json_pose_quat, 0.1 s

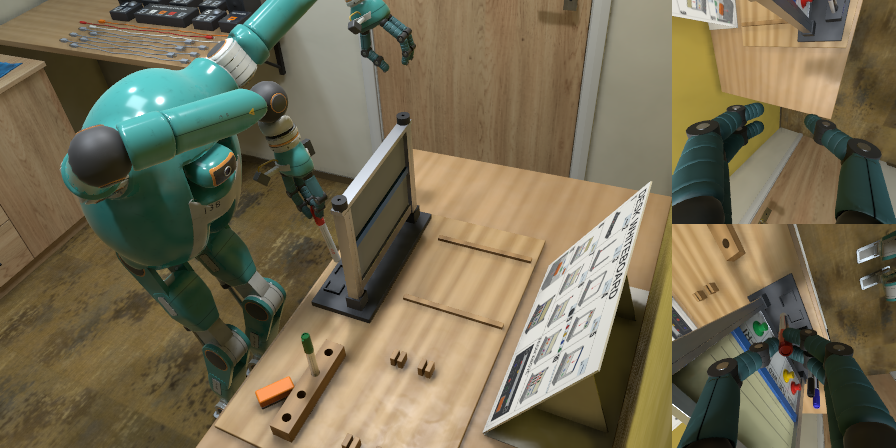R 478 -89 217, 24 -2 -97, -91 35 -23, 5, tips 0 -13 145, 12 7 146, -12 11 147. L 485 295 339, 46 1 -89, -89 0 -46, 45, tips 0 32 146, 12 -30 146, -12 -30 147. Base. Camera 1059 -836 980, -44 62 -65, 87 48 -14
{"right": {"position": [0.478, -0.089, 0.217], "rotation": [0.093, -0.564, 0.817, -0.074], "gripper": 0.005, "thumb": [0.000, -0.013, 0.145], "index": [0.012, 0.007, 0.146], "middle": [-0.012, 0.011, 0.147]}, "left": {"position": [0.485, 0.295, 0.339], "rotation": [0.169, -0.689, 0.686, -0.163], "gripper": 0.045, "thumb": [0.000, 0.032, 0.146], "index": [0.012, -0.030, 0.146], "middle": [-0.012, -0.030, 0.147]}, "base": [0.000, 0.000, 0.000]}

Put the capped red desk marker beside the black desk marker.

{"right": {"position": [0.470, -0.038, 0.222], "rotation": [0.120, -0.561, 0.814, -0.090], "gripper": 0.000, "thumb": [0.000, -0.003, 0.142], "index": [0.012, 0.002, 0.144], "middle": [-0.012, 0.001, 0.143]}, "left": {"thumb": [0.000, 0.031, 0.146]}}
